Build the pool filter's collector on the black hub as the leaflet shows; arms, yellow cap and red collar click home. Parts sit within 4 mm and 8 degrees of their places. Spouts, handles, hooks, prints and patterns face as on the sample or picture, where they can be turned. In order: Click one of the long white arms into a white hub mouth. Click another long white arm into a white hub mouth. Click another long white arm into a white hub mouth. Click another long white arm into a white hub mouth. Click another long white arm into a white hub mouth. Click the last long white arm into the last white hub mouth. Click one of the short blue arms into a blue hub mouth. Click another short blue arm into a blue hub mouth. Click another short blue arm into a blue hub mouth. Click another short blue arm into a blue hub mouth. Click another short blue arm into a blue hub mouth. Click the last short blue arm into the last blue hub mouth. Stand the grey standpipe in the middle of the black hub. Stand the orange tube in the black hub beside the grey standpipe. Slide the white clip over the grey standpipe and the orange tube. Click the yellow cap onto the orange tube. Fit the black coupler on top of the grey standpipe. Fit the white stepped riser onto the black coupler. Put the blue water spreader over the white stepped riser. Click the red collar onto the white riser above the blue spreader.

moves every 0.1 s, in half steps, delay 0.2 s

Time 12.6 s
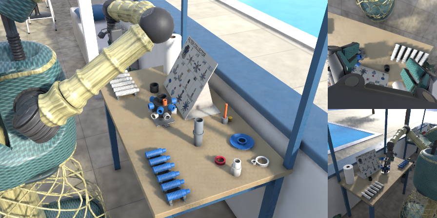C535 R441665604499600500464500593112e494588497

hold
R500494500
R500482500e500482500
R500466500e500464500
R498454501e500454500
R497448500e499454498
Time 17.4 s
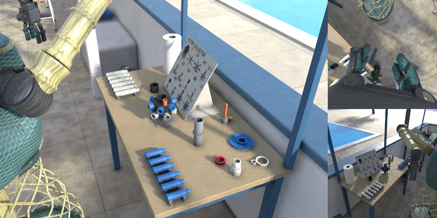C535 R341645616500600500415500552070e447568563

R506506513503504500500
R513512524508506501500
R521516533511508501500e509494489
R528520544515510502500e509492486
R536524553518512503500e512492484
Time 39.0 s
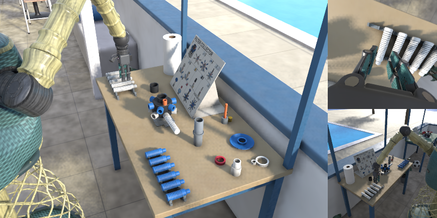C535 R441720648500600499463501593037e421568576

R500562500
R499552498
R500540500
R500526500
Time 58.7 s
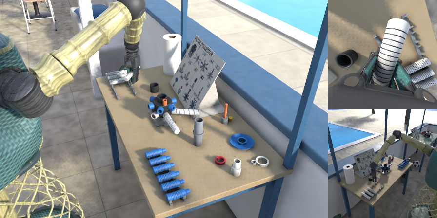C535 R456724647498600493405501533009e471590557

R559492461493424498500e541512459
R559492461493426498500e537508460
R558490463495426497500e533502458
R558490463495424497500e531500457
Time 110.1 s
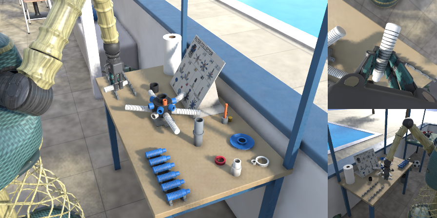C535 R436714609500600499439501579027e435548552

R551502389499488498500
R557504392497488500500
R562508395497488500500e549492444
R565510398499490498500e549496444
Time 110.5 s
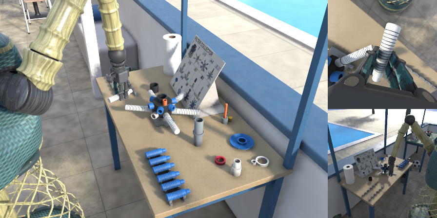C535 R444714587500600500433500574027e440544543

R565512398499490498500
R562510401499490498500
R560512408499490498500
R553522424499490498500
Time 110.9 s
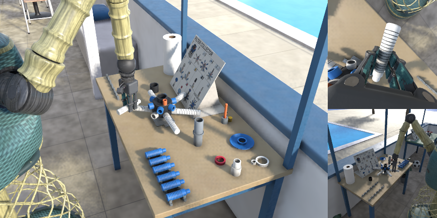C535 R459716562499600499426500567027e454543526

R545534445
R532544472499496498500
R519548494
R510536505
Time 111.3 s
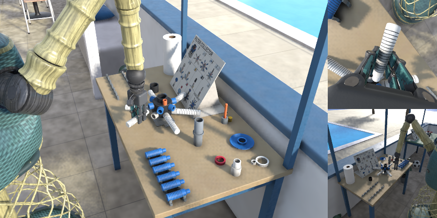C535 R470722547499600499422500563027e462547523

R504522505
R501508502
R500502500
hold
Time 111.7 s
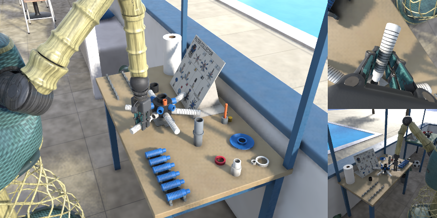C535 R472729547500600499422501562027e463552529

hold
hold
R504498505
R508500512
R512500516
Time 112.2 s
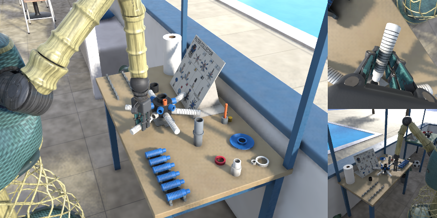C535 R472729547500600499422501562027e464552529

R514500519
R514498519
R513498518
R514498519
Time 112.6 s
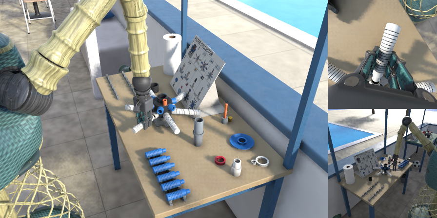C535 R475729551500600499422501562027e466553527

R512500516
R512500514
R509500513
R511500512
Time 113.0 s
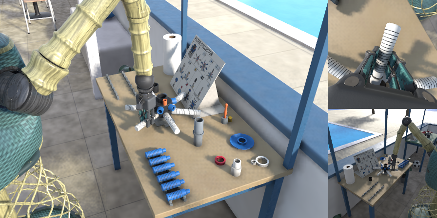C535 R477729554500600498422501562027e467554526

R511500512
hold
hold
R504500505
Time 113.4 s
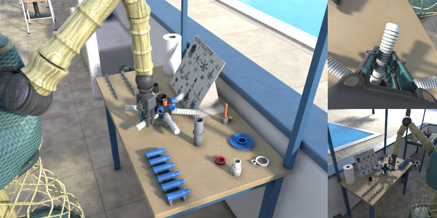C535 R477729554500600498422501562027e468554526

R499500498
hold
R499500498
hold
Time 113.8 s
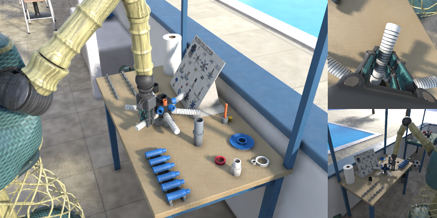C535 R477729554500600499422501562027e467554526

hold
hold
R499500498500500500510
R500498500e503500495
Re502500496
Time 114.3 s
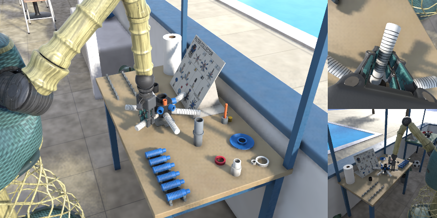C535 R477729554500600499422501562027e468554526

R498496501
R498490501
R498478501
R499462498
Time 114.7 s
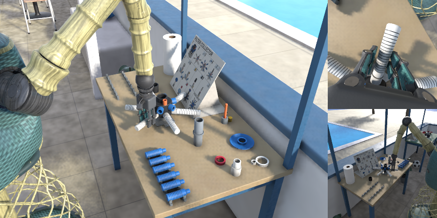C535 R477729554500600499422501562037e468554525

R500448494498502501500e495466443
R501446483497506503500e505470427
R504456468494510505500e514478424
R509474450489514509500
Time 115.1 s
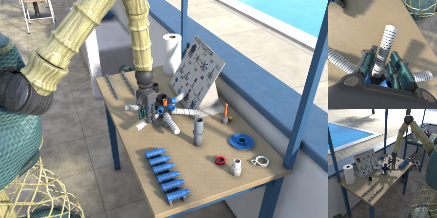C535 R477720553499600498422501563037e467547513

R514488437485520513500
R516496425485524516500
R515496417483526517500
R514496413485526519500
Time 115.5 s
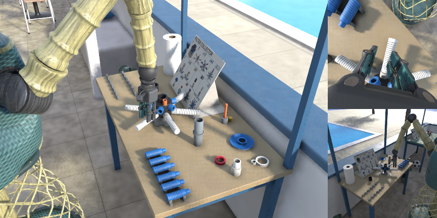C535 R480715541491599491431501572037e473547497

R516494415485526519500
R517494416485526519500e528522420
R515496420487524519500
R513498430489522518500
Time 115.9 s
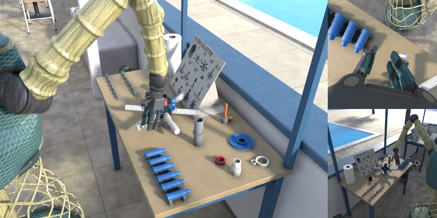C535 R483713522475595483447500584037e480551479

R511502440490518516500
R509514455492512512500
R506526471495510507500
R502526485
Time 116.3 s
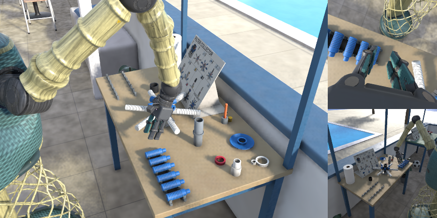C535 R485713509461590482459500591037e483554468

R500518494
R499508498
hold
R498500501498500501500
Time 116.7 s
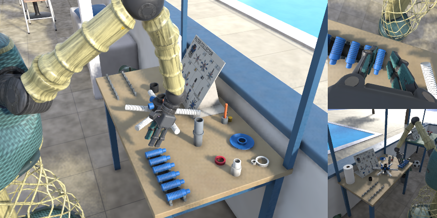C535 R486718505457589482463501593037e486559467

hold
hold
hold
hold
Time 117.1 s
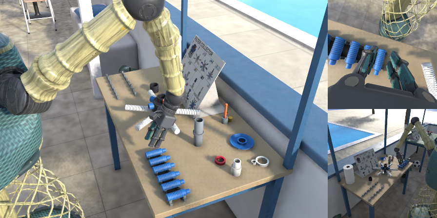C535 R486719505457588482463501593037e487559468

hold
R499508498
R499522498e511516501
R497540500e522530507
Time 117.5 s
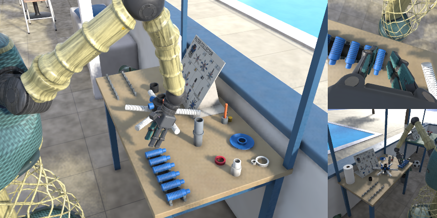C535 R486719505457588482463501593037e487560468

R498552501e529538517
R500554500e528538520
R500546500e523534514
R498532501502500499500e516524510
